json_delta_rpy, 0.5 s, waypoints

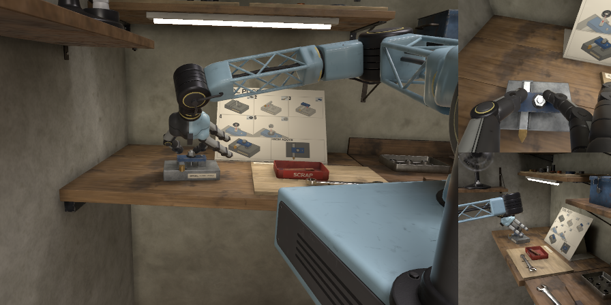R 817 271 90, 70 -5 -71, -7 -100 0, 29, tips 0 -26 176, 30 123 159, 0 26 178, -30 125 157. Base. Camera -182 380 326, 94 -23 -24, -23 -97 4

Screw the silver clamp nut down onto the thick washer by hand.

{"arm": {"position": {"x": -25.9, "y": 15.4, "z": -1.1}, "rotation": {"roll": 0.1, "pitch": 0.1, "yaw": 0.0}, "grip": 0.13, "thumb": {"thumb_x": 0.0, "thumb_y": 0.1, "thumb_z": 0.1}, "index": {"index_x": 0.0, "index_y": 2.6, "index_z": -2.6}, "middle": {"middle_x": 0.0, "middle_y": -5.0, "middle_z": -1.0}, "ring": {"ring_x": 0.0, "ring_y": 0.4, "ring_z": 0.0}}, "base": {"forward": 0.1, "left": 0.0, "turn_left": 0.0}}
